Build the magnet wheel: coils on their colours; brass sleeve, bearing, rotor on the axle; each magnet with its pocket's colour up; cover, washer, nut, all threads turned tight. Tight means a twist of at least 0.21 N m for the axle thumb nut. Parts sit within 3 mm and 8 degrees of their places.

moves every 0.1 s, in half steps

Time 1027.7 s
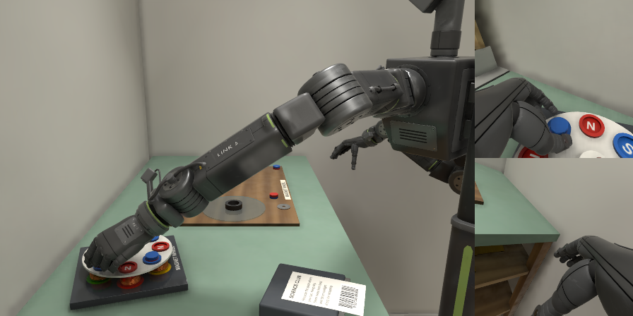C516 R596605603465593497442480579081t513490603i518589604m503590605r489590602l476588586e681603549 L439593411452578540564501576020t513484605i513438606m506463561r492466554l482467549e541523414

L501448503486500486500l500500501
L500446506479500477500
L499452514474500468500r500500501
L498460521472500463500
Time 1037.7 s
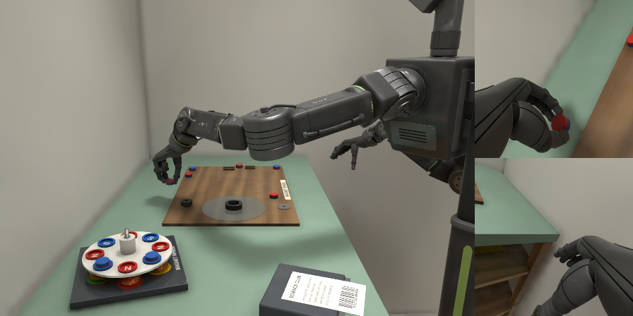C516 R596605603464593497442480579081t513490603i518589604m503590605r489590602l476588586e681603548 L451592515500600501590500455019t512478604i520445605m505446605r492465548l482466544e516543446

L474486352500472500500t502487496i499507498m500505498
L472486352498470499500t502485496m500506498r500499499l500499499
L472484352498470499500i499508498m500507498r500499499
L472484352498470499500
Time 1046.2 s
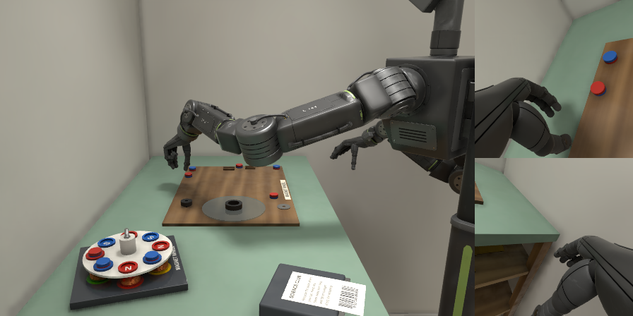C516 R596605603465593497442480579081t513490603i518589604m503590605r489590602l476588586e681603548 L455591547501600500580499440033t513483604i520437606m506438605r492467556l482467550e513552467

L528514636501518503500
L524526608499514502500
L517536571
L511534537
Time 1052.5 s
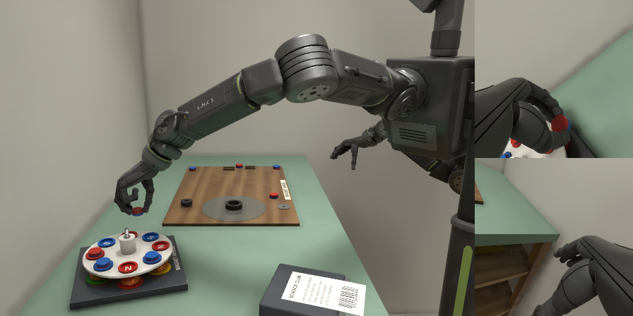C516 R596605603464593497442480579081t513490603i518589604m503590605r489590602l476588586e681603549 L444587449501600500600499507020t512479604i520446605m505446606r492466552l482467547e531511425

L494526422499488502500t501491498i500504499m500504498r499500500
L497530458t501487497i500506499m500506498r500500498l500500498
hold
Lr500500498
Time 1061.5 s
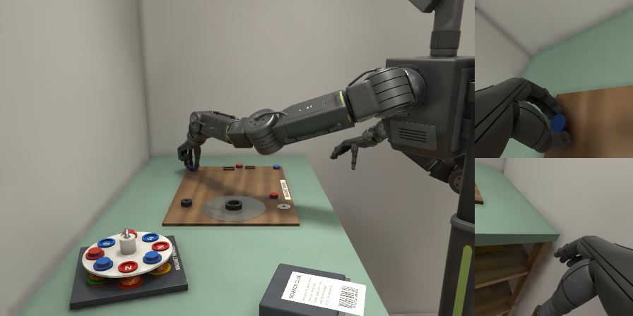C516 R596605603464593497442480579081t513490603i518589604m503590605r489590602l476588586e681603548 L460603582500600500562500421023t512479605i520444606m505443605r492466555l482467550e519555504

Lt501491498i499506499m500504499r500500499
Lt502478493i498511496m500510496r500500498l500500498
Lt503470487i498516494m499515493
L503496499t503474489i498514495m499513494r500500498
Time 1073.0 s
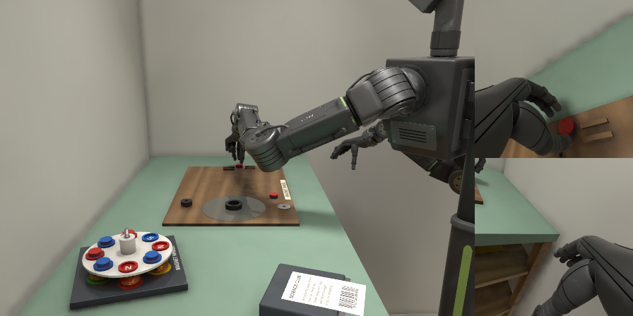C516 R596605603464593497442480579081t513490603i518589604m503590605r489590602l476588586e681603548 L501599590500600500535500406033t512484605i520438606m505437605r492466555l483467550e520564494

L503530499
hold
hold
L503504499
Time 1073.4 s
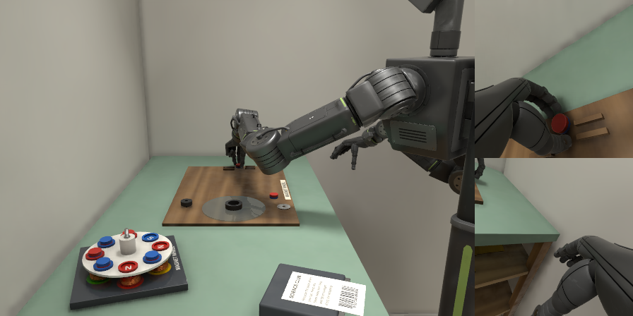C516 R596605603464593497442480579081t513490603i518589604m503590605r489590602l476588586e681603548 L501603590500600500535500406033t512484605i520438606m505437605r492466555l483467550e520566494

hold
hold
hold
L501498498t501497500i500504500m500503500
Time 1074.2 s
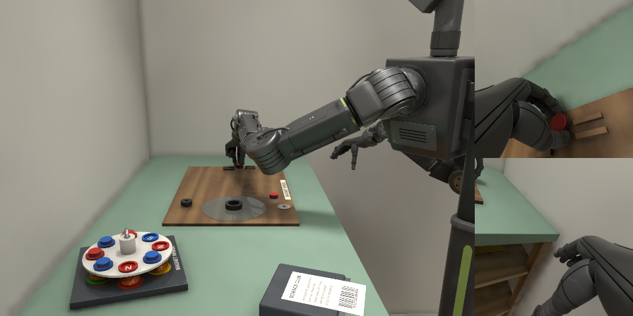C516 R596605603464593497442480579081t513490603i518589604m503590605r489590602l476588586e681603548 L501603590500600500535500406021t513478605i520444606m505443606r492466555l483467550e520566494

Lt501485495i499509497m500508497r500500498l500500499
L503496499t503474490i498514495m500512495l500500498
L501480496t503472488i498515494m500513494r500500497
L500462489500498500500t503473489i497515495m500513495l500500498
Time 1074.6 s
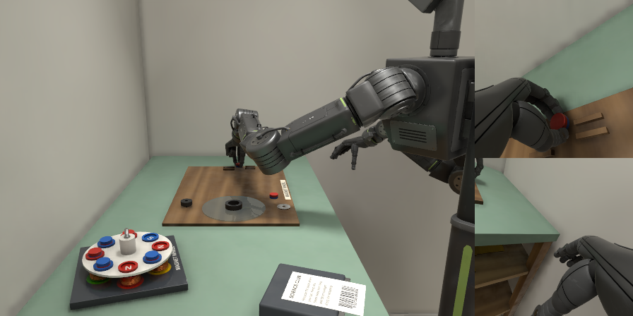C516 R596605603464593497442480579081t513490603i518589604m503590605r489590602l476588586e681603548 L501602590500600500535500406017t513475604i520446605m505445604r492466553l482467548e520566494

L491450458500490500500t503475490r500500498l500500498
L479448421500482500500t502477491i498513496m499511496r500500498
L469458387500474500500t502480493i499511497m499509497r500500498l501499498
L463470365500468500500t501484495i499509497m499507497r500500498
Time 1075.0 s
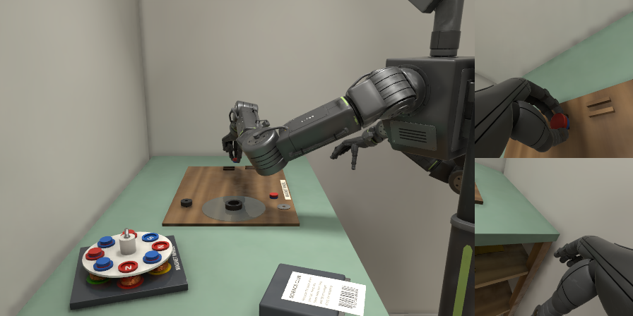C516 R596605603464593497442480579081t513490603i518589604m503590605r489590602l476588586e681603548 L497595578500600501543501410017t513475604i521446605m505445605r492467551l482466546e518564486

L461478354498464499500t501488497i499507498m500505498r500500498l500499498e485472369
L460482349498460499500t501492498i499506499m500504499r500500498l500500498e491462365
L461484347498456499500t500493498i499504499m501503499r500499498
L461484347498454499500t500493498m500502499l500499499
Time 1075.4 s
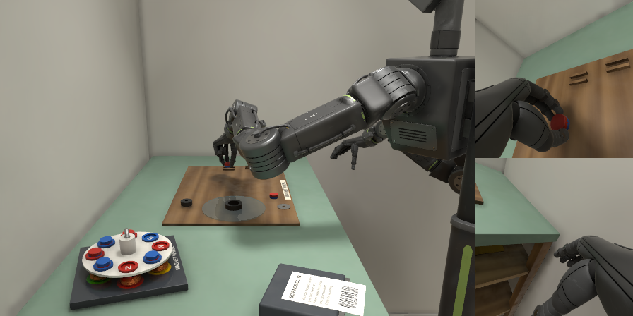C516 R596605603464593497442480579081t513490603i518589604m503590605r489590602l476588586e681603548 L491592556500600500561500421018t513477604i520446606m505445605r492466548l482466543e516559465

L460484349500450500500t500494499
L462484350500448500500t501492498m500503499r499499499
L463486354498448499500t501489497i499506498m500505498
L464486357498448499500t502487496i499507498
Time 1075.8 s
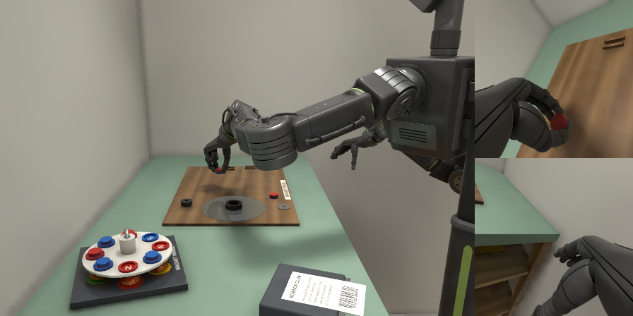C516 R596605603464593497442480579081t513490603i518589604m503590605r489590602l476588586e681603548 L485590533500600501580500440018t513477604i520446605m505445605r491465548l482465543e518548446

L465484359498448499500t502486496m500506498r500499499
L464484361498446499500t502485496i499508498
L465484366498446499500m500507498
L466484368498446499500
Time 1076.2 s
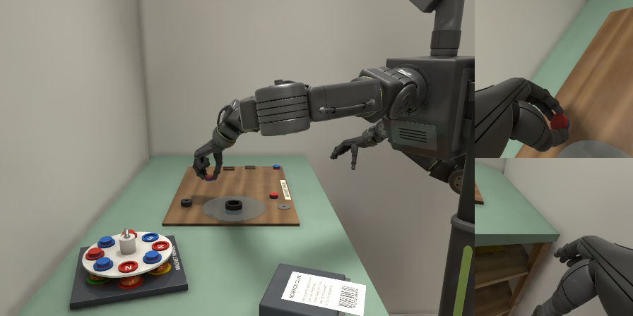C516 R596605603464593497442480579081t513490603i518589604m503590605r489590602l476588586e681603548 L479589512500600500594500465018t513476604i521446605m505445605r492464547l482465543e522529433

L466484368500448500500t501487496
L466484368499448502500t501488497i498507498m500505498
L466484367499448502500t501490497i498506498m500504498
L466484367497446501500t501491497e538430480
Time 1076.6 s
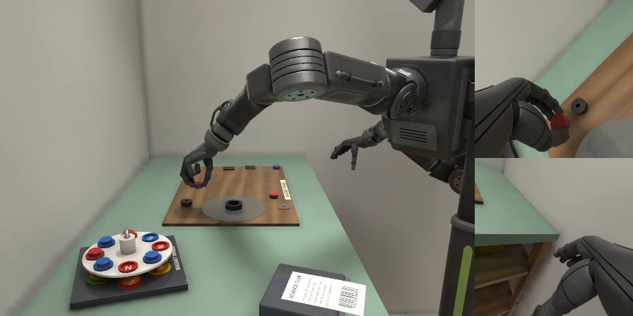C516 R596605603464593497442480579081t513490603i518589604m503590605r489590602l476588586e681603548 L473587492500600501600500492018t513476604i520446605m505445605r492464547l482465543e527512428

L466484367498446499500t500492498i499505499m500503499
L465484366498446499500t501489497i499506498m500504498
L465484364500446500500t501485496i499508498m500506498
L465484359499446502500
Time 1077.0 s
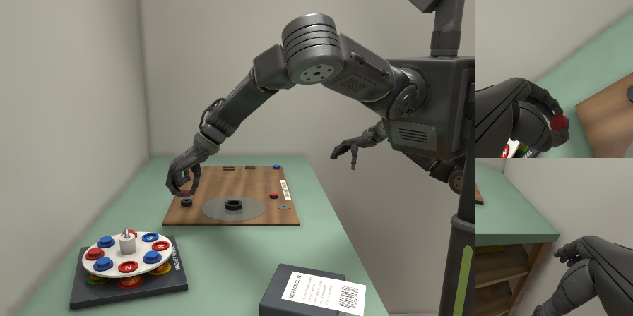C516 R596605603464593497442480579081t513490603i518589604m503590605r489590602l476588586e681603549 L468585471500600501598499521018t513476604i520446605m505445605r492464547l482465543e533503426

L464484357499448502500
L463484354497448501500t501486496
L462484352498450499500
L462484352498450499500t501488497i499507498m500505498
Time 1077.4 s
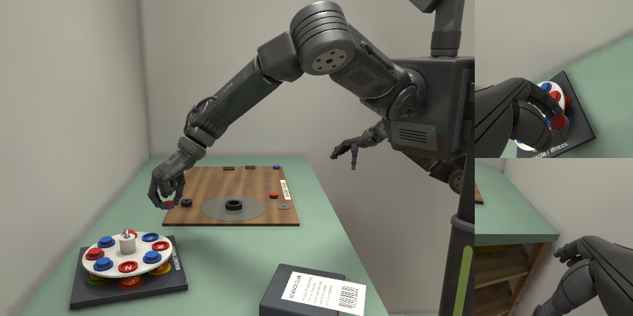C516 R596605603464593497442480579081t513490603i518589604m503590605r489590602l476588586e681603549 L461583449500600501589499546018t513476604i520446606m505445605r492464547l482465543e536499425

L460482349500452500500t501489497
L462482350499454502500
L460484349497458501500t501489497
L463492354497462501500t501490497i499506498
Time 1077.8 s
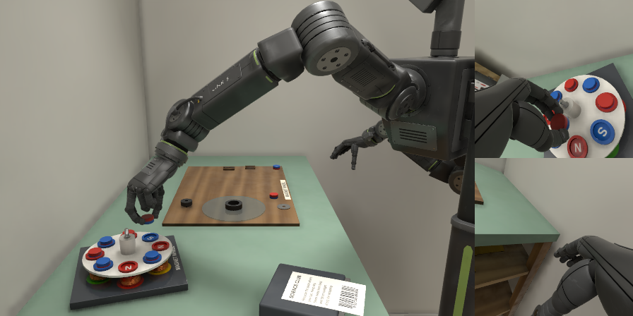C516 R596605603464593497442480579081t513490603i518589604m503590605r489590602l476588586e681603549 L455580426500600501575499566018t513476604i520446605m505445605r492464547l482465543e537499424

L466518373498468499500
L474548397500474500500
L483564433498482499500t501488497i499506498
L492564465497490501500t501486496i499507498m500506498
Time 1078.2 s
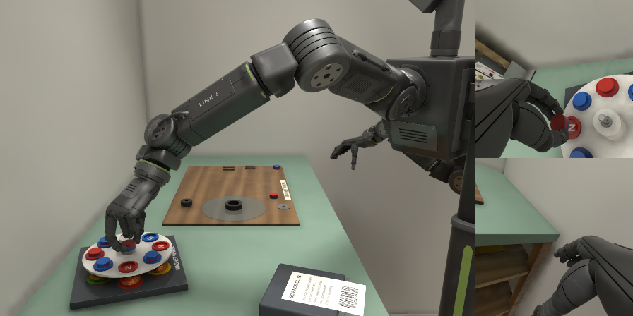C516 R596605603465593497442480579081t513490603i518589604m503590605r489590602l476588586e681603549 L451587410501600501565499576018t513477604i520446605m505445605r492464547l482465543e534505424

L499544487t501485496i499508498
hold
hold
L502502501t501487496
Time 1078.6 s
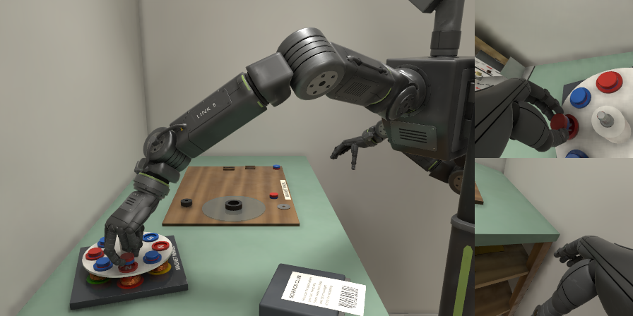C516 R596605603464593497442480579081t513490603i518589604m503590605r489590602l476588586e681603549 L451591409500600500564500577018t513476604i521446605m505445605r492464547l482465543e532509424

Lt501488497i498507498m499506498
L502500501t501489497i499506498m499505498
Lt501490497
hold
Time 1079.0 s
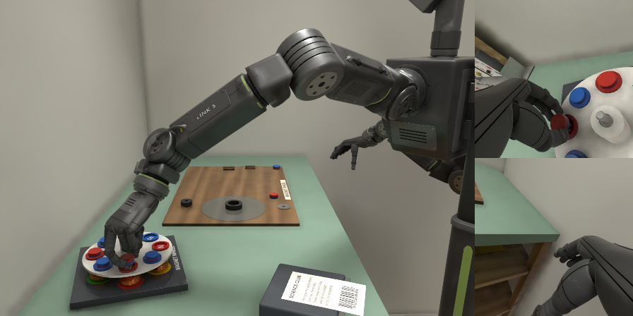C516 R596605603465593497442480579081t513490603i518589604m503590605r489590602l476588586e681603549 L450591409500600500564500577018t513476604i521446605m504445605r492464547l482465543e532509425

L504498501
L505498504t501487496
Li498507498
Lt502485496i498508498m500506498
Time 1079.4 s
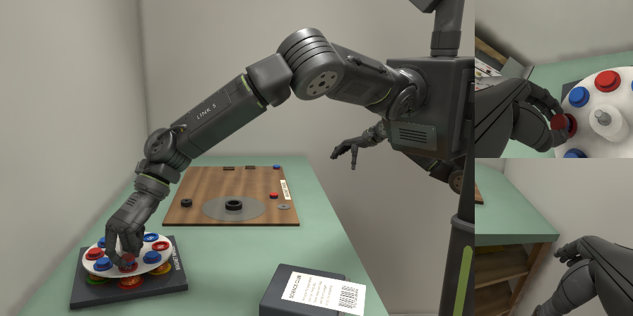C516 R596605603465593497442480579081t513490603i518589604m503590605r489590602l476588586e681603549 L451592410500600500564500577018t513476604i520446605m504445605r492464547l482465543e532509425

Lt501490498i499506499m500504499
hold
hold
Lt501491498i499506498
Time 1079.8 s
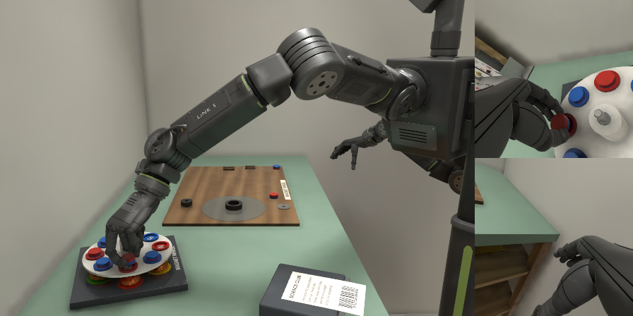C516 R596605603465593497442480579081t513490603i518589604m503590605r489590602l476588586e681603549 L451592410500600500564500577018t513476604i521446606m504445605r492464547l482465543e532509425

L503500499501500503500t501494498i499504498m501503499
L503504499502500505500t500495499i499504499m501502500r500500501
L503508499t500495499i499503499r500500502l500501501
L503510499t501492498i499504499m500503499
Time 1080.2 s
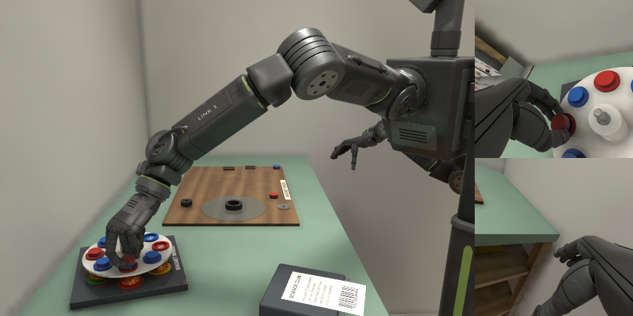C516 R596605603465593497442480579081t513490603i518589604m503590605r489590602l476588586e681603549 L451592409498600501564501577019t513477604i520446605m505445605r492464548l482465544e532509424

L503510499501500503500
L502510501
L502508501t501493498r500500499
hold
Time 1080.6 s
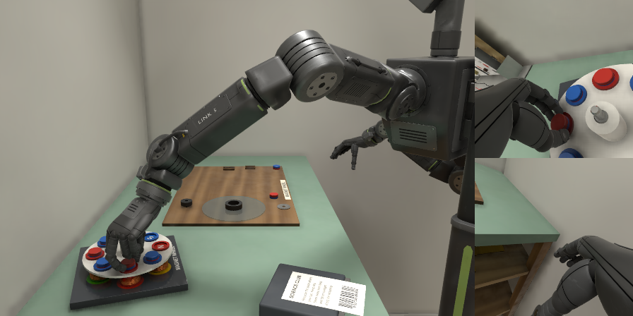C516 R596605603465593497442480579081t513490603i518589604m503590605r489590602l476588586e681603549 L451594410497600501564501577019t513477604i520446605m505445605r492464548l482466544e531510425

hold
Lt500490498i499506499m500504499l500499499
Lt500489497
Lt500488497r500499499
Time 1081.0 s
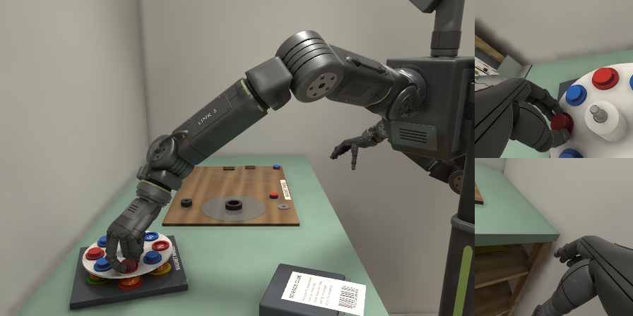C516 R596605603465593497442480579081t513490603i518589604m503590605r489590602l476588586e681603549 L451594410497600501564501577018t513477604i520446606m505445605r492464548l481465543e531510425

Lt500490497i499506498
Lt500495499i500503499m500502499
Lt501500500i500500499m500501500r500501501
Lt500501500i500499500m500499500
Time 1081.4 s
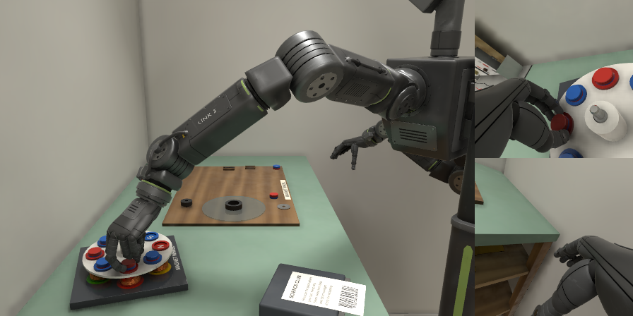C516 R596605603465593497442480579081t513490603i518589604m503590605r489590602l476588586e681603549 L451594410497600501564501577020t513478604i521445605m505445605r492464548l481465543e531510425

Lt500502500i500498500m500498500
Lt500502500i500497500m500497500
Lt500502500i500497500m500496500
Lt500505500i500493500m500493501r500500502l500500501
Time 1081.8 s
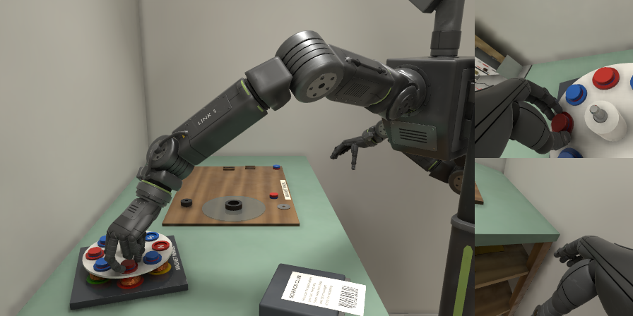C516 R596605603465593497442480579081t513490603i518589604m503590605r489590602l476588586e681603549 L451594410497600501564501577025t513480604i520442605m505443604r492465548l481465543e531510425

Li499495500m500492501l501502503
Lt500503500m500493501r500501505l501503504
Lm500498500l501501504
L503488499m500501500r500500503l500500503
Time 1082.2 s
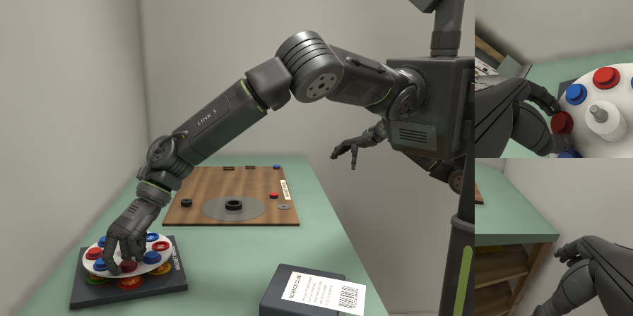C516 R596605603465593497442480579081t513490603i518589604m503590605r489590602l476588586e681603549 L451595410497600501564501577034t513484604i520438605m505436605r492466553l482467547e531510425

L503470499m500502500r500500502l500500502
L504442506500502500500
L508412518500508500500l500500501
L516402547500516500500r500501501l500500501
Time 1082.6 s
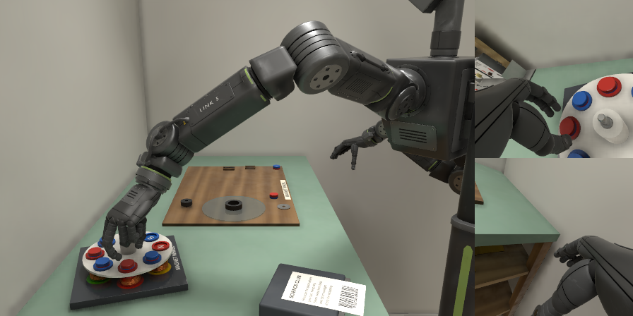C516 R596605603465593497442480579081t513490603i518589604m503590605r489590602l476588586e681603549 L451586411497600501566501575033t513484604i520438605m505437605r492466554l482467549e533506424

L525416583500526500500
L535444615500532500500
L539474636500538500500
L540494645500542500500
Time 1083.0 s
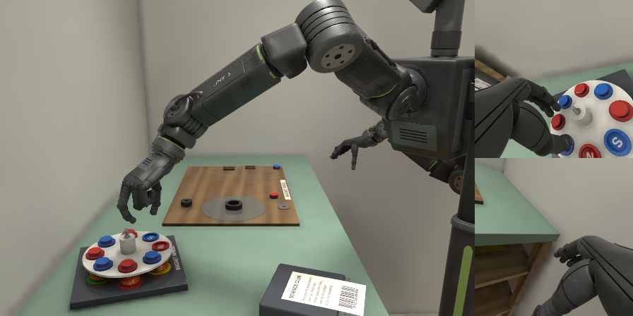C516 R596605603465593497442480579081t513490603i518589604m503590605r489590602l476588586e681603549 L455577427497600501577502564033t513484604i520438605m505437605r492466555l482467550e538497423

L542506650500546500500
L542510650500548500500
L542512650501552498500
L543512648501552498500
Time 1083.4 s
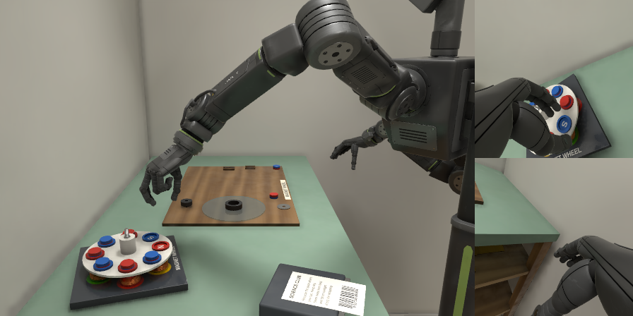C516 R596605603465593497442480579081t513490603i518589604m503590605r489590602l476588586e681603549 L461579450498600501591502542033t513484604i520438605m505437605r492466555l482467550e539496424

L541512643501554498500
L540512638500554500500
L540510634502554501500
L541510632502554501500
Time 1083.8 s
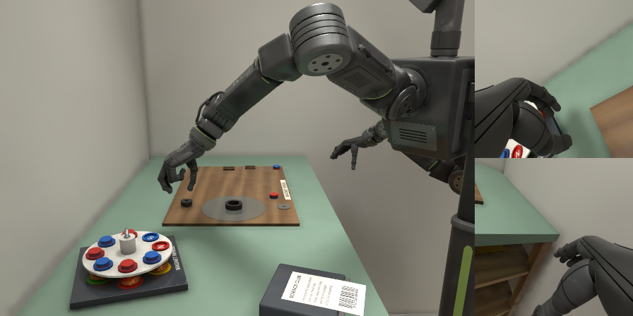C516 R596605603465593497442480579081t513490603i518589604m503590605r489590602l476588586e681603549 L467581471498600501599502515033t513484604i520438605m505437605r492466555l482467550e536499425

L540510627502554501500e468534515
L541510626500552500500e466538515
L542508622500552500500
L545508621501552498500
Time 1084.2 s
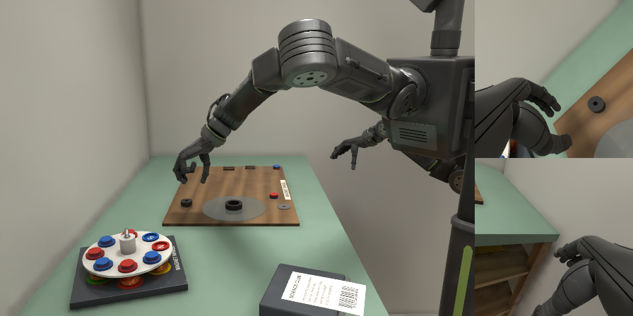C516 R596605603465593497442480579081t513490603i518589604m503590605r489590602l476588586e681603548 L473582490499600501599501487033t513484604i520438605m505437605r492466555l482467550e531505427

L546508619500552500500
L546508617500554500500
L549508616500554500500
L552508615502552501500
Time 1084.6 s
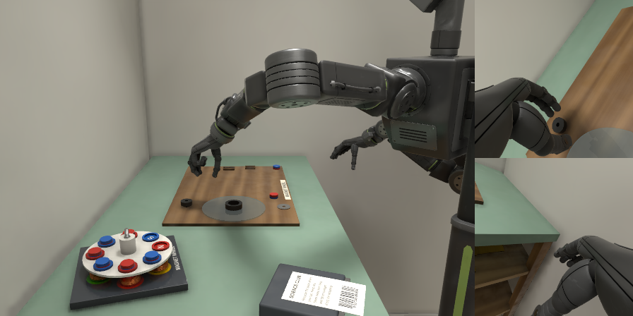C516 R596605603465593497442480579081t513490603i518589604m503590605r489590602l476588586e681603548 L479584508499600500592501460033t513484604i520438605m505437605r492466555l482467550e525516430

L556508614502552501500
L558508615502552501500
L560508616500552500500
L564508615500552500500
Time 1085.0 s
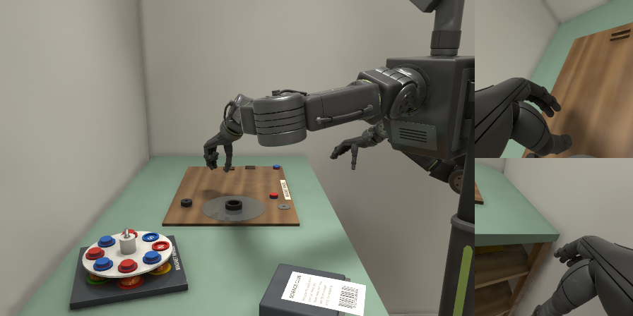C516 R596605603465593497442480579081t513490603i518589604m503590605r489590602l476588586e681603548 L488586526499600501577501437033t513484604i520438605m505437605r492466555l482467550e520534435

L569508615500552500500
L574508617500554500500
L581508618500554500500
L587508618500554500500
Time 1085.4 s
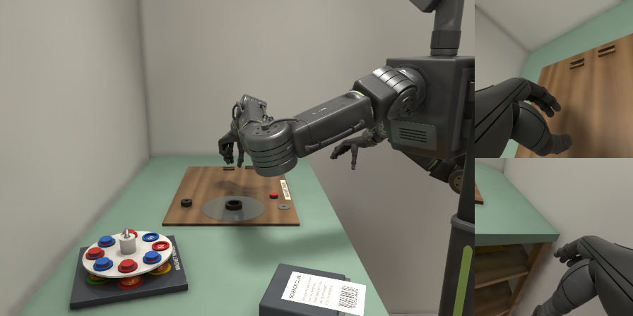C516 R596605603465593497442480579081t513490603i518589604m503590605r489590602l476588586e681603548 L499587544500600500557500418033t513484604i520438605m505437605r492466555l482467550e518552448

L595510619500552500500e493564607
L600510617500550500500e490542608
L604510618500548500500e491528610
L605508616500546500500e490512612
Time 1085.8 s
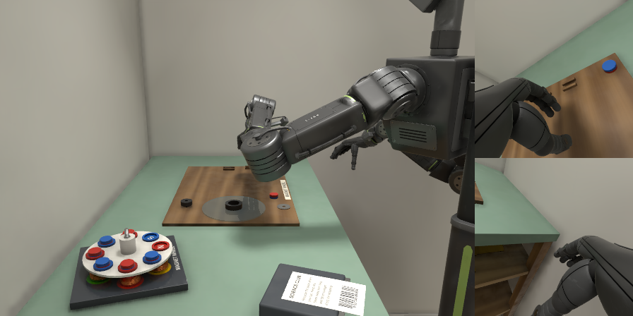C516 R596605603465593497442480579081t513490603i518589604m503590605r489590602l476588586e681603548 L513589562500600500533500406033t513484604i520438605m505437605r492466555l482467550e516560465

L605510616501544498500e498512615
L602514611503538499500
L598522605503534499500
L580532585502526501500
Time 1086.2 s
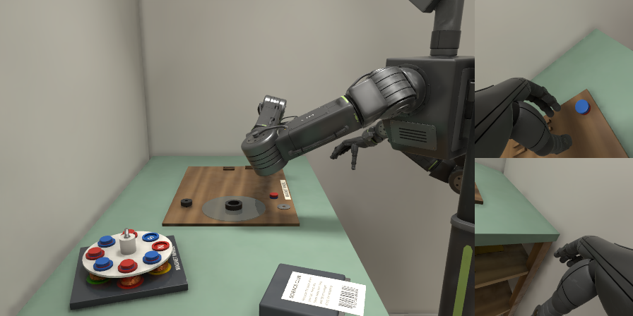C516 R596605603465593497442480579081t513490603i518589604m503590605r489590602l476588586e681603548 L528592580500600500513500401033t513484604i520438605m505437605r492466555l482467550e517563482

L556542559500518500500
L531538531
L515526512
hold
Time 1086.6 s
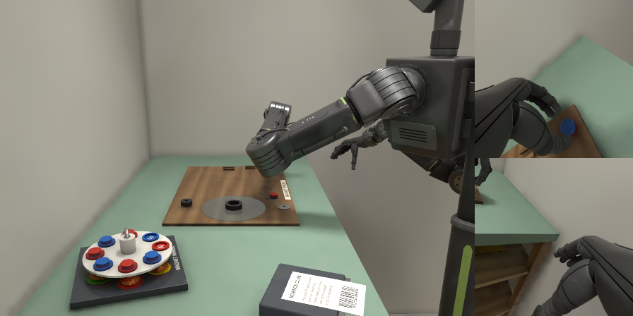C516 R596605603464593497442480579081t513490603i518589604m503590605r489590602l476588586e681603548 L534597585500600500507500400033t513484604i520438605m505437605r492466555l482467550e520566490

hold
hold
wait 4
L499500497
hold
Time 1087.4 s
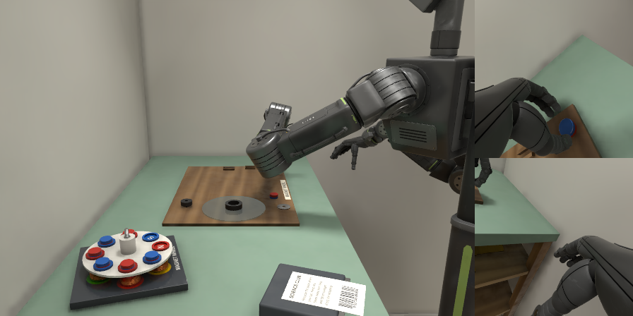C516 R596605603464593497442480579081t513490603i518589604m503590605r489590602l476588586e681603548 L534598585500600500507500400033t513484604i520438605m505437605r492466555l482467550e520567490

hold
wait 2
L501508498
L501520498
L503528499
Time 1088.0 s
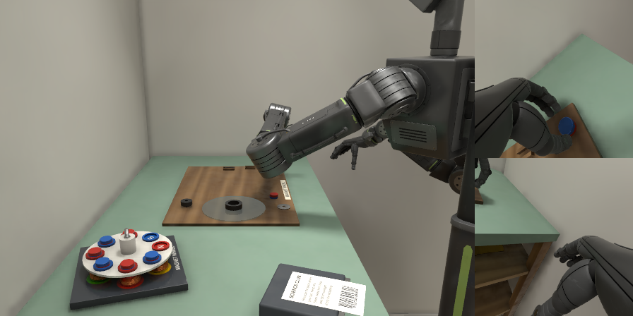C516 R596605603464593497442480579081t513490603i518589604m503590605r489590602l476588586e681603548 L533599585500600500507500400033t513484604i520438605m505437605r492466555l482467550e520567489

L503530499
hold
L501512498
hold
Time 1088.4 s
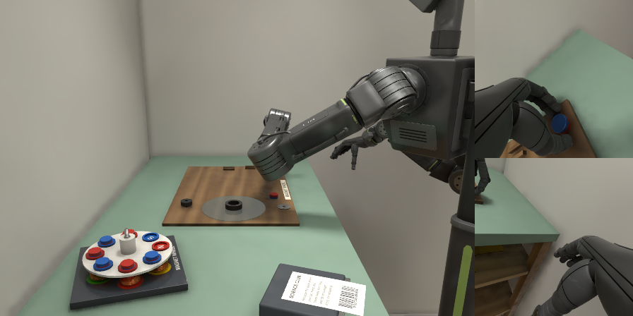C516 R596605603464593497442480579081t513490603i518589604m503590605r489590602l476588586e681603548 L534603585500600500507500400033t513484604i520438605m505437605r492466555l482467550e521568489

hold
hold
hold
Lt500495500i500505500m500505500
hold
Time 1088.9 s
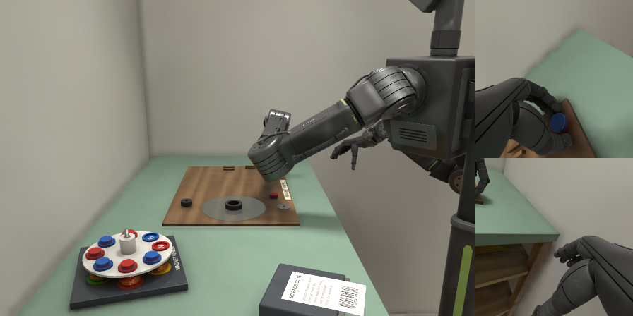C516 R596605603464593497442480579081t513490603i518589604m503590605r489590602l476588586e681603548 L533603585500600500507500400029t513482604i520440605m505440605r492466555l482467550e521569489

Li500505500m500505500
Lt500496500i500505500m500505500
Lt500496500
Lt500496499m500502499
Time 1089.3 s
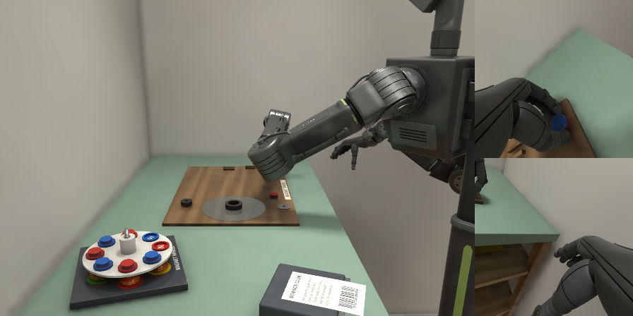C516 R596605603464593497442480579081t513490603i518589604m503590605r489590602l476588586e681603548 L533603585500600500507500400021t513478605i520445606m505445606r492466555l482467550e521569489

Lt501483495i499508498m500508497r500500498l500500499
Lt503472489i498513495m499513494l501500498
L501488498t502474490i498514495r500500497
L499470497t502476491l501499498
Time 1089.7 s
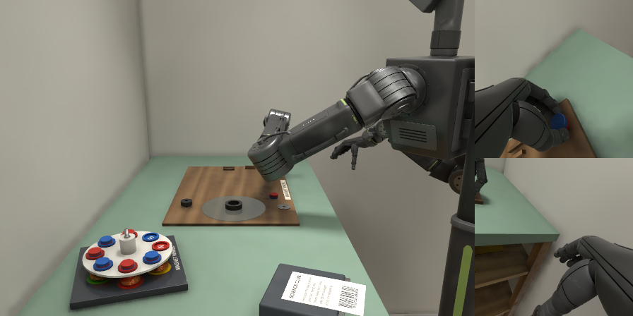C516 R596605603464593497442480579081t513490603i518589604m503590605r489590602l476588586e681603548 L533602585500600500507500400017t513476604i519446605m504446605r492466553l482467548e521568489

L486456482500494500500t502479493i499512496m500511496r500500498l501500498
L462450455500486500500t501482494i499510497m501509497r500500498
L436456428500476500500t501485495i499508497m501507497r500500498l500500498
L415468404500466500500t500489497i499506498m501506498r500500498l500500498
